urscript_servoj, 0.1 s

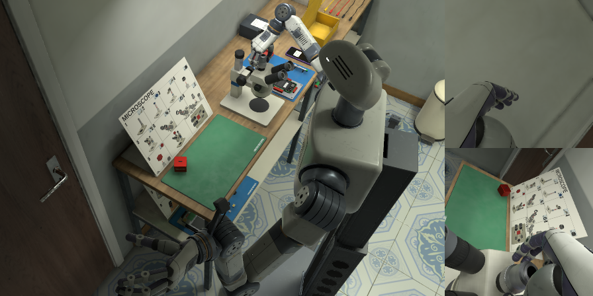R joints -4 48 44 87 78 -107 -71, 359 -578 1069, -1 -2 -100, 64 77 -2, 46, tips 15 17 125, 24 77 126, 6 78 125, -10 41 66, -21 39 60. L joints 25 20 35 142 -14 -63 82, 415 522 1480, 95 27 18, 31 -88 -35, 96, tips 15 12 123, 21 -106 124, 4 -106 125, -13 -107 122, -28 -104 102. Torso joints 861. Base. Camera 187 784 2241, 14 -59 -79, -96 -27 4
servoj([-0.0710, 0.8355, 0.7724, 1.5127, 1.3527, -1.8661, -1.2328]) # right
rq_move(134) # right
set_thumb([0.015, 0.017, 0.125]) # right
set_index([0.024, 0.077, 0.126]) # right
set_middle([0.006, 0.078, 0.125]) # right
set_ring([-0.010, 0.041, 0.066]) # right
set_little([-0.021, 0.039, 0.060]) # right
servoj([0.4339, 0.3405, 0.6070, 2.4762, -0.2519, -1.1006, 1.4285]) # left
rq_move(0) # left
set_thumb([0.015, 0.012, 0.123]) # left
set_index([0.021, -0.106, 0.124]) # left
set_middle([0.004, -0.106, 0.125]) # left
set_ring([-0.013, -0.107, 0.122]) # left
set_little([-0.028, -0.104, 0.102]) # left
set_torso([0.861])
set_base([0.000, 0.000, 0.0000])

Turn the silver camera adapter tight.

servoj([-0.0668, 1.1011, 0.4448, 1.3067, 1.6623, -1.8850, -1.6649]) # right
set_thumb([0.015, 0.016, 0.125]) # right
servoj([0.4362, 0.3412, 0.6059, 2.4741, -0.2533, -1.1021, 1.4282]) # left
set_base([0.000, 0.000, 0.0003])
